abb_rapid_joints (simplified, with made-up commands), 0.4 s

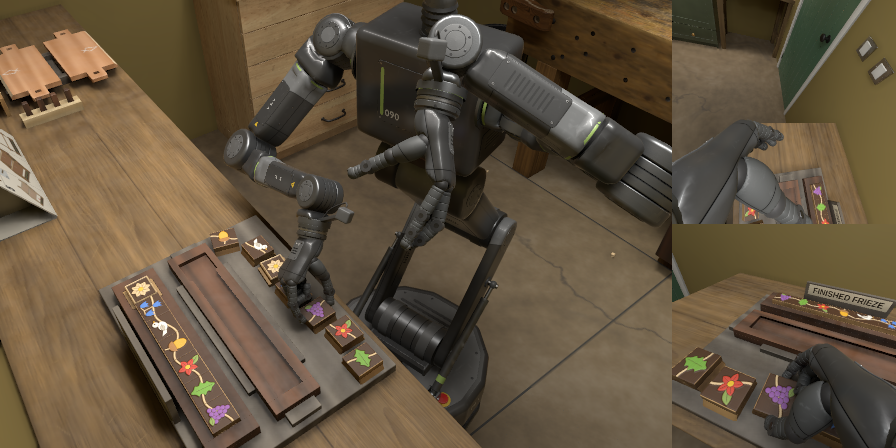R joints 40 24 -67 118 10 -80 98, 416 33 48, 10 49 -87, 98 -20 0, 33, tips 15 13 125, 15 80 126, 6 43 74, -10 40 66, -22 39 60. L joints 114 49 -71 119 -103 111 -14, 453 206 437, 68 -42 -60, -18 -89 42, 96, tips 15 12 123, 21 -106 124, 4 -106 125, -13 -107 122, -28 -104 102. Torso joints 325. Base. Camera 918 525 942, -55 -47 -69, -64 77 -2
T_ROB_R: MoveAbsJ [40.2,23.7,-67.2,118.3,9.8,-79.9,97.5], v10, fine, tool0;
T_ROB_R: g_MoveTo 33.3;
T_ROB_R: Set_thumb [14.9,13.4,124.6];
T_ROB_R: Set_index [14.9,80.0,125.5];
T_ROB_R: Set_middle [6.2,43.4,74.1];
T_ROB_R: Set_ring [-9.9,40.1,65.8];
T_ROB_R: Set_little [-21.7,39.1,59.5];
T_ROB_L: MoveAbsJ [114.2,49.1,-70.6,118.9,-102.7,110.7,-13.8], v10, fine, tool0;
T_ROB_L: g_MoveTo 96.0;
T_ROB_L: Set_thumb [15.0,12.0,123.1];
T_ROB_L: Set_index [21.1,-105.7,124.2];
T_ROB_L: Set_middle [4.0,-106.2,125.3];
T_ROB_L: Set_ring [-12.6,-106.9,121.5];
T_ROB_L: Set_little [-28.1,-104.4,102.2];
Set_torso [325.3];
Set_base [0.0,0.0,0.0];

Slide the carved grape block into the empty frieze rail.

T_ROB_R: MoveAbsJ [40.7,23.6,-66.8,118.9,10.4,-80.7,97.4], v10, fine, tool0;
T_ROB_R: g_MoveTo 16.9;
T_ROB_R: Set_thumb [16.0,33.3,121.4];
T_ROB_R: Set_index [17.0,61.5,122.3];
T_ROB_R: Set_middle [6.2,43.5,68.6];
T_ROB_R: Set_ring [-9.9,40.1,60.5];
T_ROB_R: Set_little [-20.6,40.1,56.2];
Set_base [-0.1,0.1,0.0];
